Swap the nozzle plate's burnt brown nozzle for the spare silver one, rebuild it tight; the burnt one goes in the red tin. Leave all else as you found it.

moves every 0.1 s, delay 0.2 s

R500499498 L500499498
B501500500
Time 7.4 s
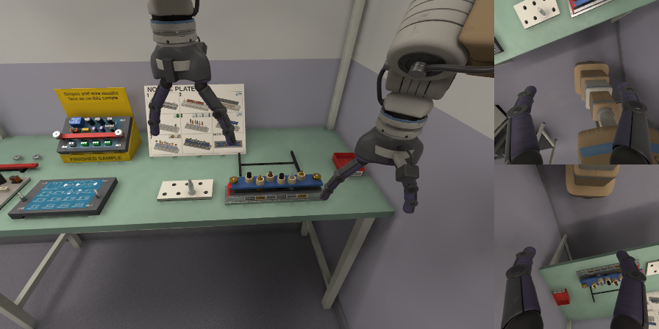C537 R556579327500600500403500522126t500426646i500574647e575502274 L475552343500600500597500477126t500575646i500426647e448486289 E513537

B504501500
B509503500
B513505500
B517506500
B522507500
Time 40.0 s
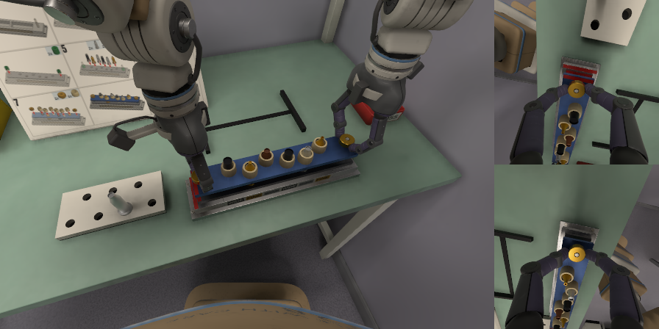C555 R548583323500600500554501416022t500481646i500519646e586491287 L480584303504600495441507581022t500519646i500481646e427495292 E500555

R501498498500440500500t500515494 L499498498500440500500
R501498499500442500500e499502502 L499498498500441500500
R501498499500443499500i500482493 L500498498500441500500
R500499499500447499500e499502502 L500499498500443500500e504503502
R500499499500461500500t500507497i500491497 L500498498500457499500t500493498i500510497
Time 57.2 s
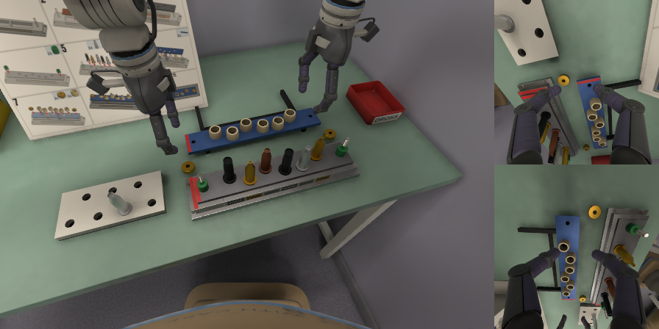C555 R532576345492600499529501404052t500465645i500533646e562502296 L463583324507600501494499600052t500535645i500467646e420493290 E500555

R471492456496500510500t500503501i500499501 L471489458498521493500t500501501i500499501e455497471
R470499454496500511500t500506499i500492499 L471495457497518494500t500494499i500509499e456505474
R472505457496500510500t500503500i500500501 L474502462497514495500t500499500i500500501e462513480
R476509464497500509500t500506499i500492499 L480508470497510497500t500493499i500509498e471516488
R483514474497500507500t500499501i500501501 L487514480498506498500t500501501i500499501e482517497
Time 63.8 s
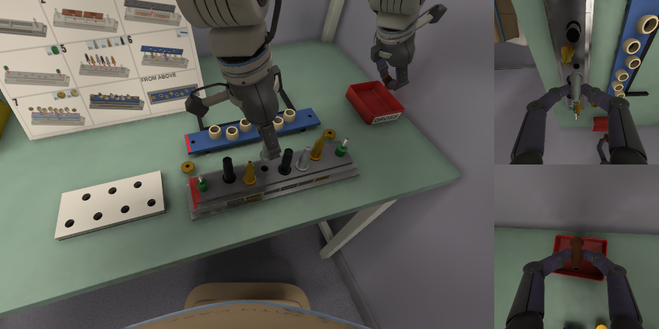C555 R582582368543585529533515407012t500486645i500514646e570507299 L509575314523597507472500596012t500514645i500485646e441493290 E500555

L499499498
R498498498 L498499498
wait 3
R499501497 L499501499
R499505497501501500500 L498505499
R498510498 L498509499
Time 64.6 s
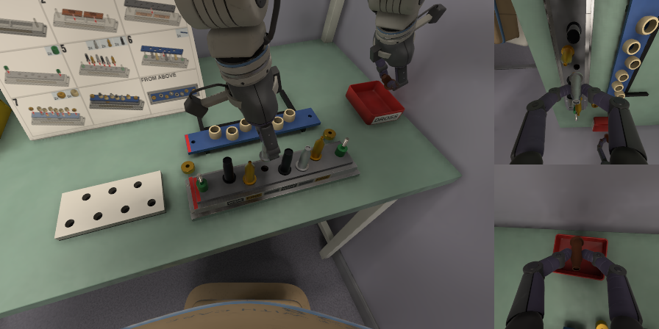C555 R581582368543585529533515407012t500486645i500514646e570507299 L509575314523597507472500596012t500514645i500485646e441493290 E500555

R498513499500500500500 L499512500
R498516499 L499512499
R498517498 L499510499
R497515498 L499507499
R496513498 L499506498
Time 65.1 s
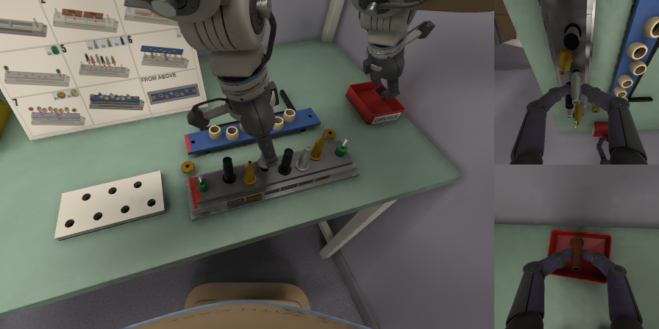C555 R581590368544585529532515407012t500486645i500514646e570511300 L508581314523597507472500596012t500514645i500485646e441496292 E500555

R495510497 L499505498
R495507497 L499504499
R496506497 L499503499
R497507498 L500502499
R498506498
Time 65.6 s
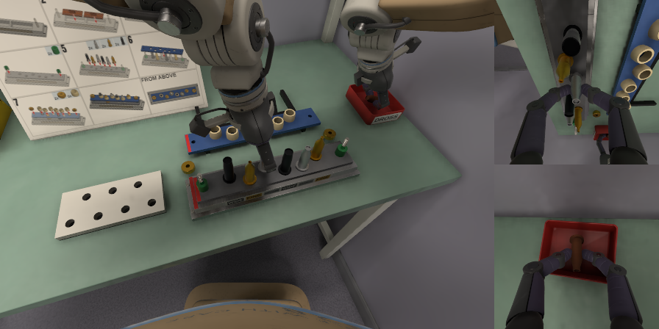C555 R579596368544585529532515407012t500486645i500514646e569515302 L508585314523597507472500596012t500514645i500485646e442498294 E500555

R499503498
hold
Ri500479491
R500499498
hold
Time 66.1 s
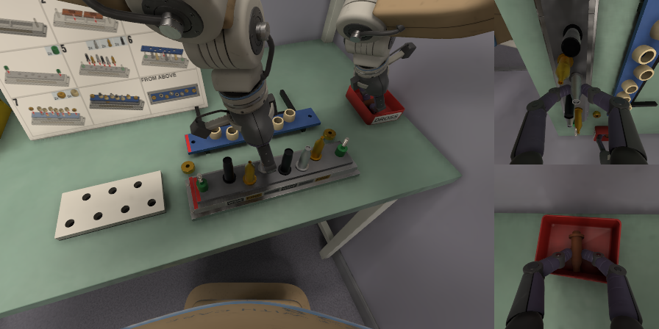C555 R578598367544585529532515407012t500486645i500514646e568516302 L508585314523597507472500596012t500514645i500485646e442498294 E500555

Rt500511495i500484493 L499499499t500489495i500518492
Rt500504499i500494498 L499499499500499500500t500496499i500506498
Rt500499500i500501500 Lt500501500i500499500
R500499498500499500500t500497500i500503500 Lt500503500i500497500
R500498498t500495500i500505500 L499498499t500500499i500500499
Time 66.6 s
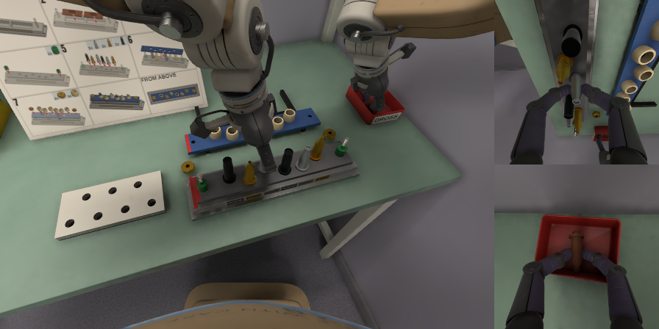C555 R578598367544585529532515407013t500485645i500514646e568516302 L508585314523597507471500596013t500515646i500485646e442498294 E500555

R499493498t500494500i500506500 L499494499t500502500i500499500
R497487498 L499489499t500506500i500495500
R495479497 L499481498t500508500i500492500e500489493
R492473496500500501500t500497500i500503500 L498475499i500493500
R486475493498500504500 L491475503500499502500t500505500i500494500
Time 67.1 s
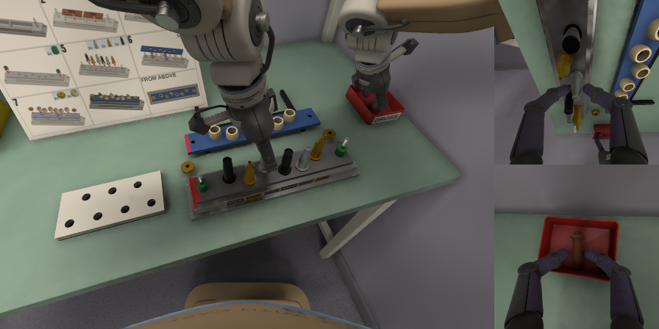C555 R577595367543585529533515407026t500478645i500521646e569515302 L508582314523597507471500596022t500520646i500481646e441497293 E500555

R479481492496501507500t500495501i500505501 L481480507499500504500t500506501i500494501
R471488490494501509500 L469487513497500507500
R465493487492501512500t500494500i500507500 L460494517497500509500t500507500i500494500
R463496486491501513500i500505500 L458501519497500509500i500496500
R463497486491501513500t500496500i500505500 L458507520498500509500t500505500i500495500
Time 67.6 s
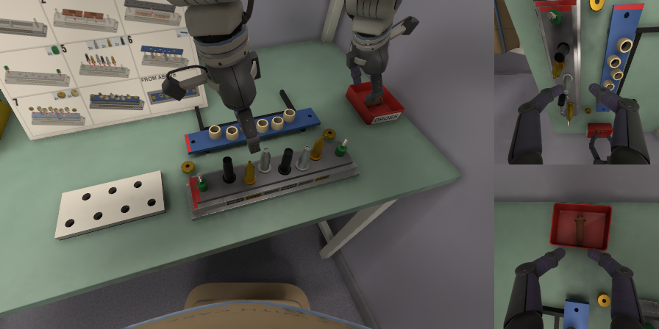C555 R566586364533592523531512406036t500473646i500526647e565509300 L498573319515599505470500596040t500529646i500472647e439491289 E500555

R462497486491500514500t500496500i500504500 L459515522498500508500t500504500i500496500
R464498486491500514500t500494500i500506500e482505499 L463521522499500506500t500505500i500494500
R467501487491500513500t500494500i500506500 L469524520499501504500t500504500
R473503488493499510500t500495500i500505500 L476523515500501503500t500505500i500494500
R482509491495499507500t500495500i500506500 L485522509
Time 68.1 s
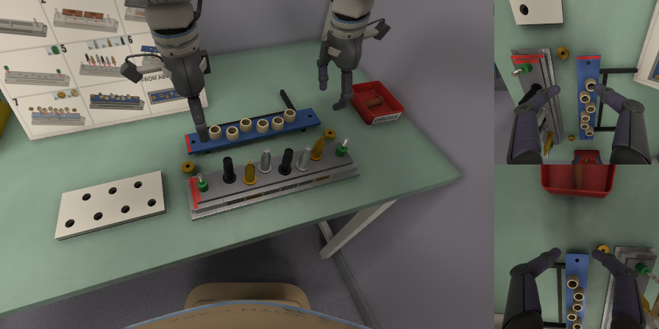C555 R545585357509599506528504404051t500466646i500533647e557510299 L476580330503600500471501596055t500536646i500465647e435493291 E500555

R491513494497500504500t500495500i500505500 L493518503t500504500i500496500
R498512496i500504500 L498512500500500501500t500502500
R501507497 L500506499
R501504497 L501503498
L500501498
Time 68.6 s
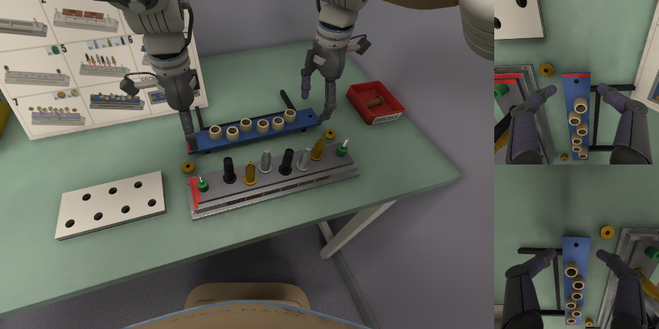C555 R538590354501600500529500404065t500459646i500540647e554515300 L471591334500600499472501596065t500541646i500460647e434499295 E500555

hold
hold
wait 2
R501499496
R502500496 L501498499
hold
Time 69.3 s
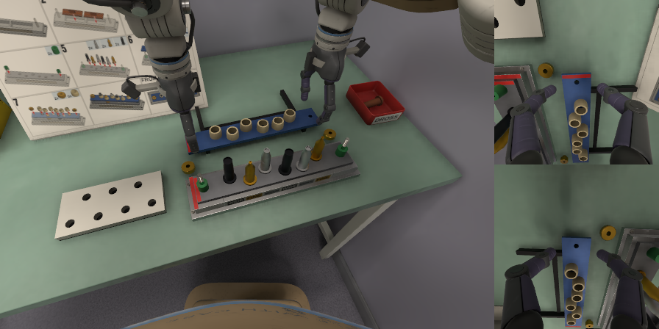C555 R538591354500600500529500404065t500458646i500541647e555515300 L471591334500600500472500596065t500541646i500459647e434500295 E500555

hold
L500499498
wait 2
R501502497 L500502499
R501506498t500501500 L500506499i500501500
R500510499500500501500 L500511499500499500500
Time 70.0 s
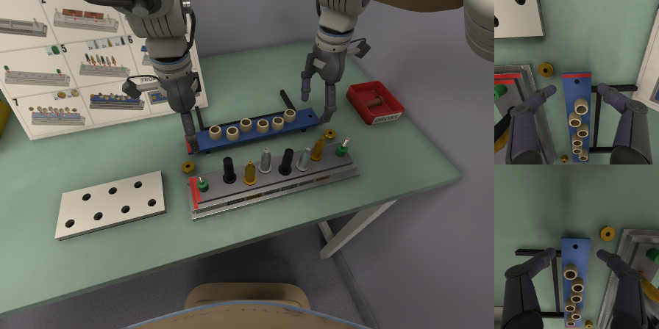C555 R538591354500600500529500404065t500458646i500541647e555515300 L471591334500600500472500596065t500541646i500459647e435500295 E500555

R500512499i500498500 L500513499t500499500i500502500
R500511498t500505500i500492499 L500511499t500495500i500507500
R500507497i500495500 L500507498i500505500
R501503497t500505500i500495500 L500503498t500495500i500505500
R501501497t500505500i500495500 Lt500495500i500505500
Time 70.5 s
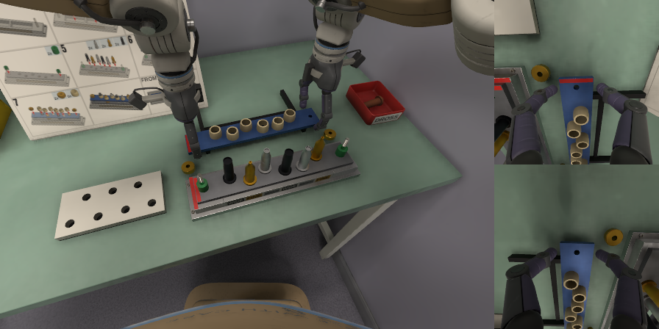C555 R538597354500600500529500404059t500461646i500537646e556518301 L471598334500600499471500596059t500539646i500463647e435503297 E500555

Rt500505500i500496500 L500500499t500495500
Rt500505499i500492499 Lt500496499i500507499
Rt500510498i500483497 Lt500490498i500516497
Rt500516496i500475493 Lt500484496i500525493
Li500525493
Rt500518496i500474493 Lt500482496i500526492
L500498498
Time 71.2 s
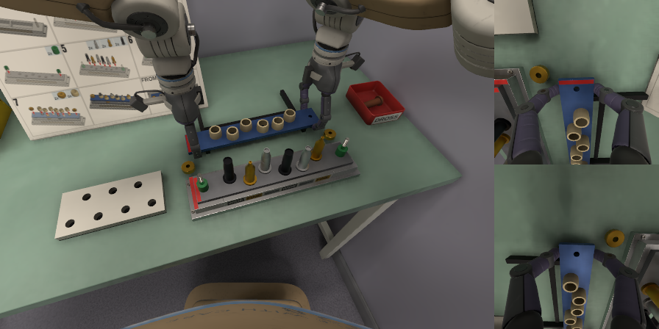C555 R538598355500600500529500404048t500467646i500532646e556519302 L471599334500600500471500596048t500533646i500468646e435504298 E500555

R500497497 L500496498
R501494497 L500494498t500483496
R501489495 L500489497
R502483493t500515496i500477493 L501483495t500484496i500524493
R503477488t500514497i500478494 L502477491
R506472483 L504471485
R507467477i500479495e522470491 L506466479
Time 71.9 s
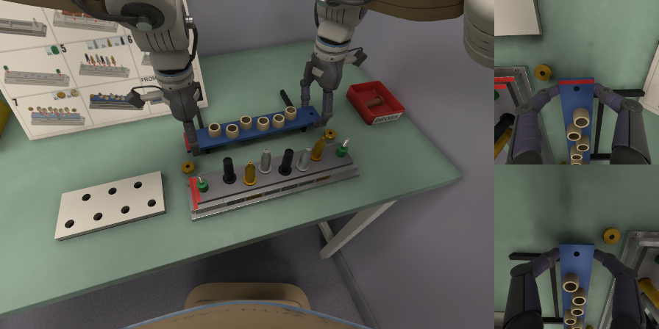C556 R538595354500600500529500404048t500467646i500532647e557516301 L471595333500600500471500596048t500533646i500468646e434502296 E500555

R508465473500500500500e524466487 L507464476
R509468471t500514497e524470486 L508468473
R510474470e523475485 L508474471
R510481468e524479485 L509481469
R510487466e525484486 L509487468
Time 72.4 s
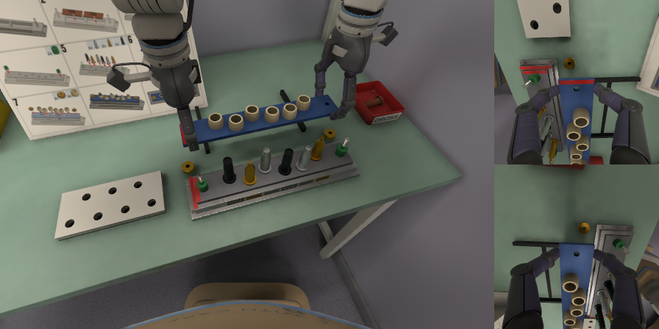C555 R542578343500600501529501404048t500467646i500532647e571499295 L475578323500600501471500596048t500533646i500468646e431491290 E500555

R509491467 L508491468
R508496471 L507496472
R506500477 L506500478
R504504485 L504504485
R502506491 L501507492e502502502
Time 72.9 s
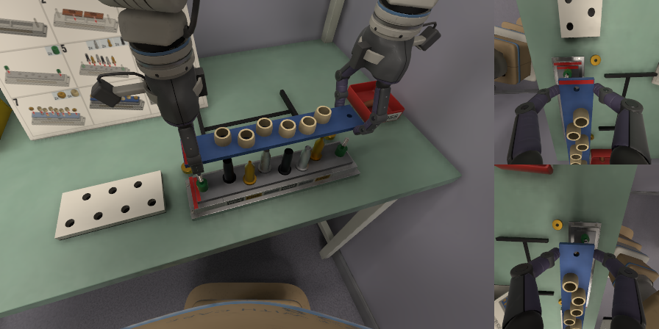C555 R547573327500600501529501404048t500467646i500532647e586491288 L479573307500600501471499596048t500533646i500468646e429486286 E500555

R500507496 L500507497
R499505498 L499505498500500500500
R499502499t500513497i500480495 L499503498
R500500498
R500499498
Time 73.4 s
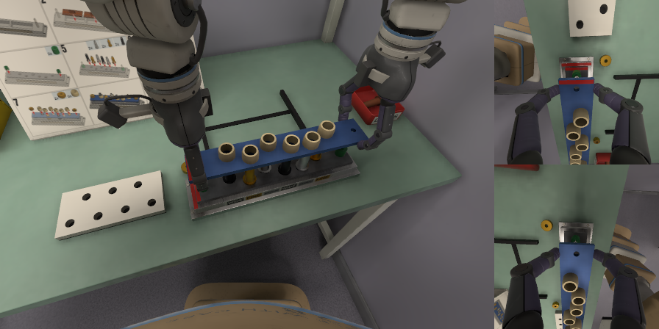C555 R548576323500600500528500404048t500467646i500532647e589493288 L480576303500600500471500596048t500533646i500468646e430487286 E500555

hold
hold
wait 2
R498497500 L499498499
hold
hold
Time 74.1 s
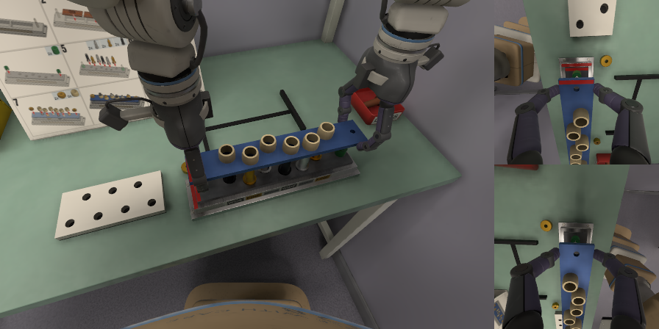C555 R548577323500600500528500404048t500467646i500532647e589493288 L480577303500600500471500596048t500533646i500468646e430487287 E500555

L499498499
hold
R500498499
hold
L500499499
R500500499 L500501499
R500502499 L500502499
R500504499 L499504498
R499505499 L499506498
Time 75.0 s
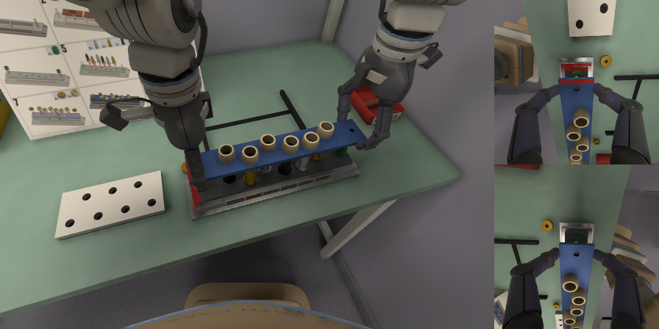C555 R548577323500600500529500404048t500467646i500532647e589493289 L480578303500600500471500596048t500533646i500468646e430488287 E500555

R499506499 L499507499
R500506499 L499506499
R500506498 L499507498
R500507498 L499507499
R500507499 L499507499
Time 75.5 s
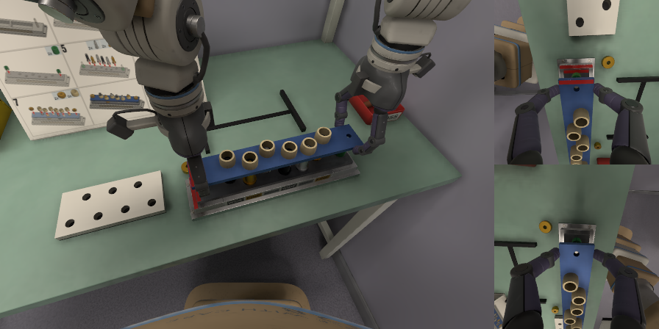C555 R548581323500600500529500404048t500467646i500532647e589496290 L480582303500600500471500596048t500533646i500468646e431490289 E500555

R500506499 L499507499
R499506498 L499506499
R499506498 L499505498
R500504499 L500504498
R500501499 L500502499
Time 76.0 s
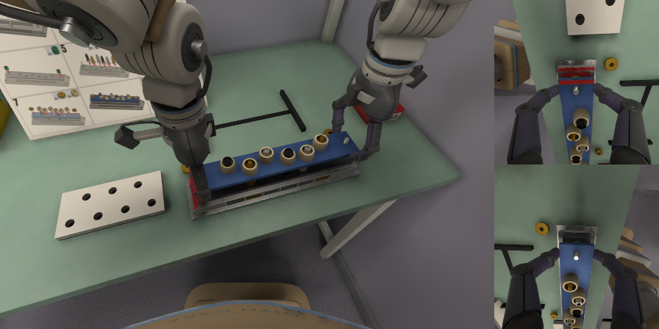C555 R548586323500600500529500404048t500467646i500532647e589498292 L480586303500600500471500596048t500533646i500468646e431493291 E500555

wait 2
R499499499t500510498i500484497 L499499499t500488498i500518496
Rt500504499i500495499 Lt500496499i500506499
Rt500499500i500501500 Lt500501500i500499500
R500498499500499500500t500497500i500503500 L499498499500499500500t500503500i500497500
R500494499t500495500i500505500 L499494499t500505500i500495500
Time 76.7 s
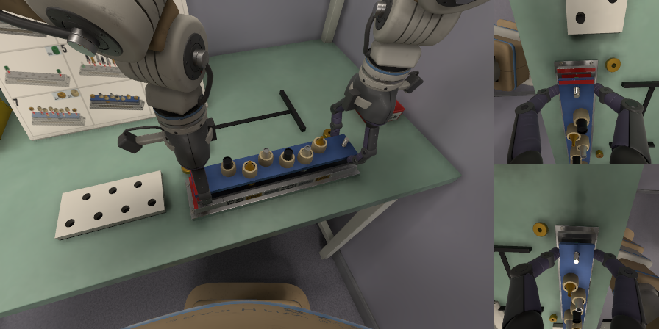C555 R548588323500600500529500404050t500466646i500533647e589499293 L480588303500600500471500596050t500533646i500467647e432494292 E500555

R500488498t500494500i500506500 L500489499t500506500i500494500
R499479498t500496500i500504500 L500480499t500504500i500496500
R499473500500497500500t500499500i500501500 L498474500500497500500t500501500i500499500
R500476505500489500500t500501500 L495476504500489500500
R500483512500479500500i500499500 L492483509500479500500
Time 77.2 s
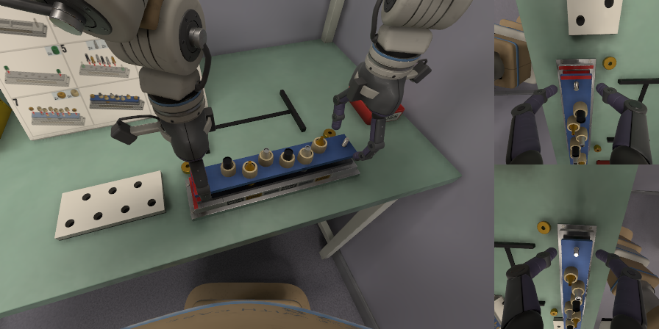C555 R548581323500600500530500405062t500460646i500539647e590497291 L480582304500600500470500595062t500540646i500461647e431491290 E500555

R500492519500468499500t500505499i500492499e482493500 L488492515500468500500t500495499i500508499e493501500
R500499523500459499500t500503500i500497500e478496502 L485499518500459500500t500496500i500503500e492505504
R500502525501455500500t500506500i500492499 L484502520500456500500t500494499i500508499e492509507
R501503525501455500500t500502500i500499500e481507508 L484503519500456500500t500498501i500501501e492511508
R501507522501455500500t500505500i500492499e485514511 L486507517500455499500t500495500i500508499e491514509
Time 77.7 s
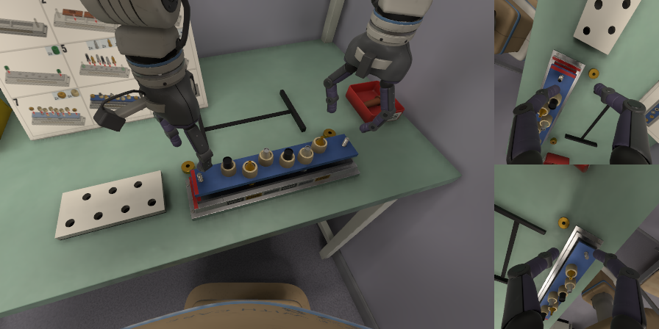C555 R548577333500600499575500434054t500464646i500534646e583492290 L475577311500600500425500566053t500536646i500466646e427490289 E500555

R500512516501455500500t500500501i500500501e489517512 L489513513500455498500t500498501i500501501e489517510
R500520509501458500500t500504499i500494499e496519512 L493520508500458497500t500495499i500508499
R500526504501463500500t500501500i500500501e501520512 L496525503501463496500t500499500i500500501
R500525501501474500500t500506499i500492499e502518510 L498525499501475497500
R500522499501485500500t500499500i500501500e501514507 L499522498501485498500t500500501
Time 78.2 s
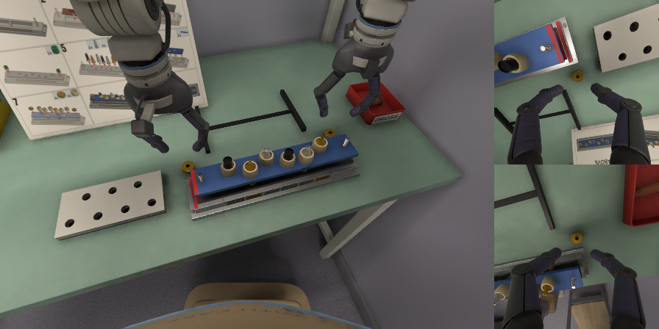C555 R548584342500600500600500509044t500469646i500529646e577498294 L469584319504600500401504490041t500530646i500472646e421497293 E500555

R501515498500494500500t500501500i500501500 L500515498i500499500
R501508498 L500508499
L500503499
R500501498501500500500
L500499498
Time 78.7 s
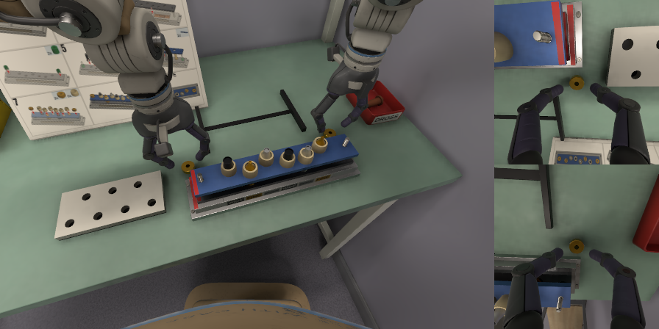C555 R548593342500600500596500528041t500471646i500528646e577504297 L469594319506600502404506471042t500530646i500471647e418505297 E500555

hold
R500498499 L500499499
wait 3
L501499498
hold
hold
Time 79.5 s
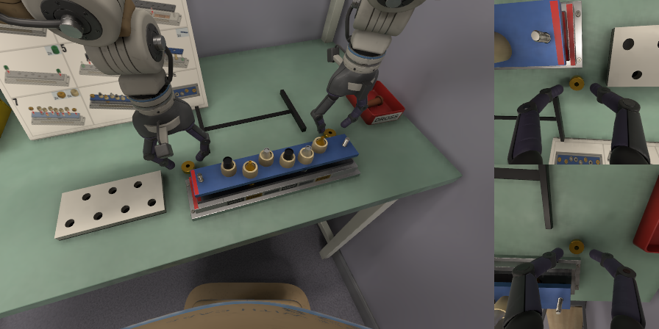C555 R548594342500600500596500529041t500471646i500528646e578504298 L469594319506600502404507472042t500530646i500471647e418505297 E500555

L500498499
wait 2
R500502499 L500502499
R500505499 L500505500t500498500i500502500
R500509499t500504500i500493499 L500509500t500499500i500501500
R499511499t500502500i500499500e500514506 L500511499500499499500t500499500
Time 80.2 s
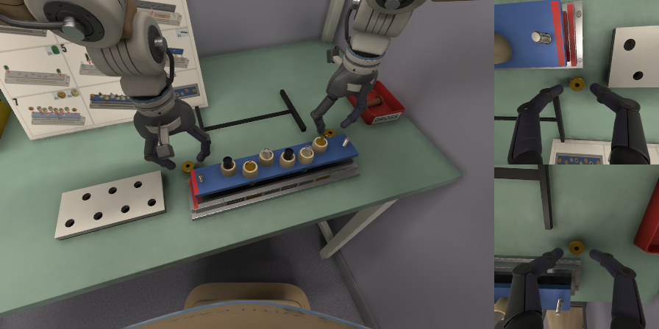C555 R548594342500600500596500529041t500471646i500528646e578505298 L469595319506600502404506472042t500530646i500471647e418505297 E500555

R499509499t500507499i500489498e501514506 L500509499t500499500i500501500
R500506498t500503501i500497501 L499505499500500500500t500494500i500505500
R501503498t500504501i500497501 L499502499
R500501498t500503501i500503501 L500501499t500494500i500505500
Rt500503499i500496499 L500500499t500495500i500505500
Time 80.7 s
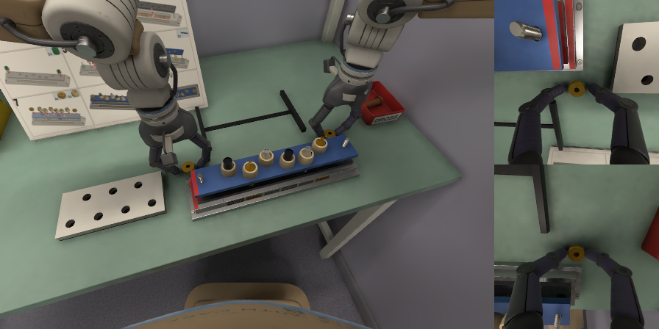C555 R548600342500600500596500528028t500477646i500521646e579510300 L469600319507600502404507471035t500525646i500474647e418509299 E500555

Rt500515494i500477491 Li500505500
Rt500527487i500460479 Lt500494498i500507498
Rt500535480i500452467 Lt500486494i500520492
Rt500534481i500455470 Lt500479491i500530486
Rt500532482i500457472 Li500528487
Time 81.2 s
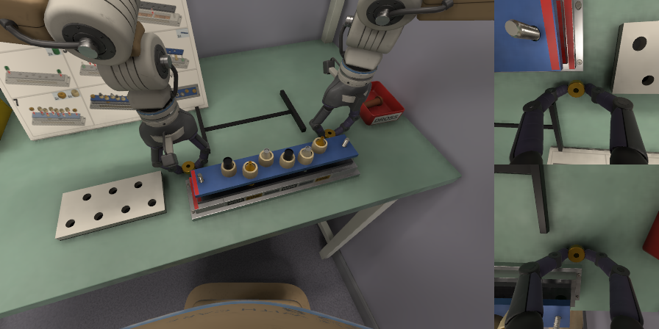C555 R548600342500600500596500528021t500481645i500518645e579510300 L469600319507600502404507471024t500520646i500480647e418509299 E500555

Rt500529485i500458475 Lt500480491i500530486
Rt500528486i500459476 Li500529486
R500497499i500460476 L500497499t500481492i500528487
R500491499t500527487i500460477 L500490499
R500482498i500461478 L500481498
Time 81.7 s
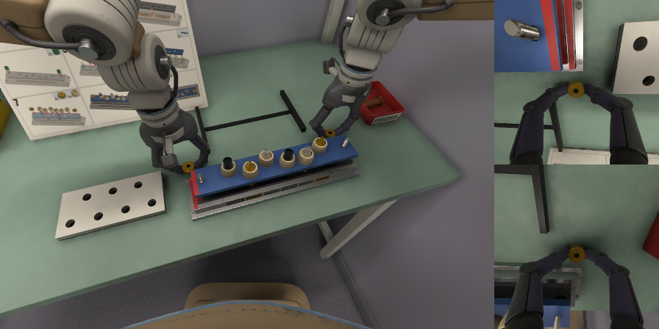C555 R548600342500600500596500529020t500481645i500518645e579510300 L469600319507600502404507471021t500518645i500481646e418509299 E500555

R500467498 L500466498
R500456497500498500500 L501455496500497500500
R500457492499490500500 L505456490500489500500
R500464486499481500500 L510463483500480500500e508475486
R500475480500471500500t500526488i500462479 L516474476500472500500t500482492i500527488e513477487
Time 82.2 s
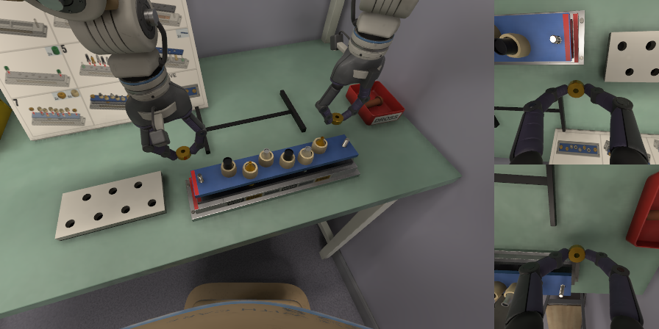C555 R548585342500600501595500532020t500481645i500518645e578503297 L470585318507600503406507467021t500518645i500481646e417502295 E500555

R500483474500463500500 L519483471499469500500e515486493
R499490472499463500500 L517494473499476500500
R499495474499469500500 L513502479500486500500
R499500477500480500500t500525488i500463480 L508507486500494500500
R500504481500491500500 L504508493
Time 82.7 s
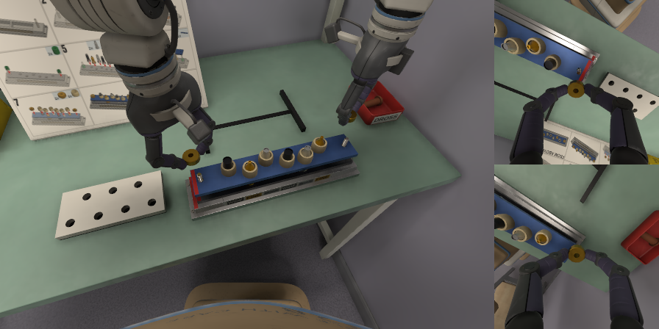C555 R548575330500600500562500579021t500481645i500518645e582491289 L478576306505600505429507430021t500518645i500481646e422493291 E500555

R499507487i500464480 L502509496
R499507493 L500509498499500500500
R499508496 L499508499
R500508498 L499507499
R500508499 L500505499
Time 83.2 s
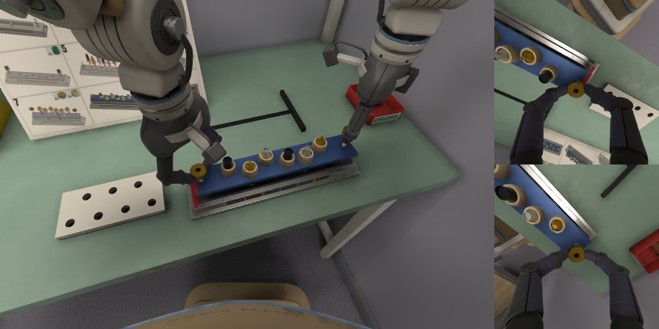C555 R548578324500600500551500586021t500481645i500518645e587490287 L480581303504600505432507427021t500518645i500481646e425495293 E500555

R500508499 L500503499
R500505499 L500501499
R500502499
hold
hold
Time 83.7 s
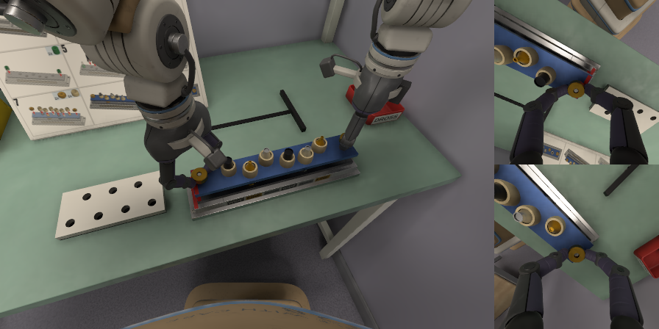C555 R548583324500600500551500586021t500481645i500518645e588493289 L480583303504600505432506427021t500518645i500481646e425497294 E500555

R500499499500517500500 L500499500501517499500
R500499499500535500500 L500499500501535499500
R500499499500548500500 L500499500500548500500e497496497
R500499499500556500500 L500499500500556500500
R500499499500558500500e502507504 L501499500500559500500
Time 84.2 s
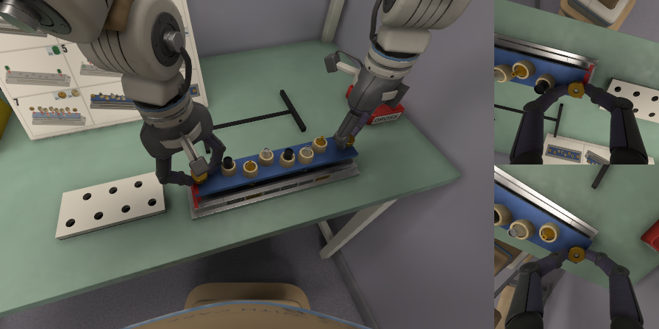C555 R548583324500600500577500563021t500481645i500518645e588494290 L480583303506600503411507455021t500518645i500481646e424497294 E500555

R500499499500559500500 L501499500500560500500
R501499499500560500500e501504502 L501499500500560500500
R501499498500559500500e500501501 L501499500500560499500
R500499498500559500500 L501499499501559499500
R500499498500560500500e499500500 L502499499501560500500e515490493
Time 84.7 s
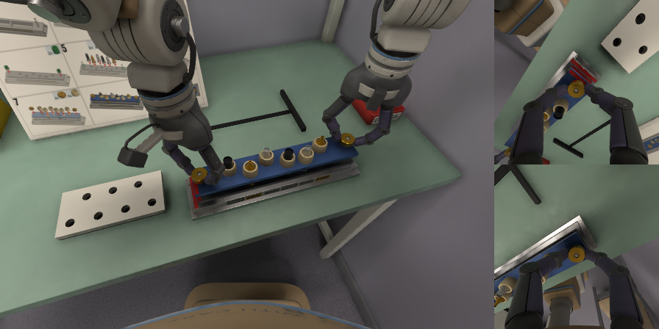C555 R548583324500600500592500461021t500481645i500518645e590497291 L480583303505600495419507558021t500518645i500481646e426494292 E500555

R501499498500559500500 L502499499500560500500
R501499498500559500500e498499500 L501499498500559500500
R500499498500560500500 L501499498500559500500
R500499498500559500500e499502502 L501499498500559500500t500481492i500528487
R500499498500559500500e498499500 L501499498500559500500
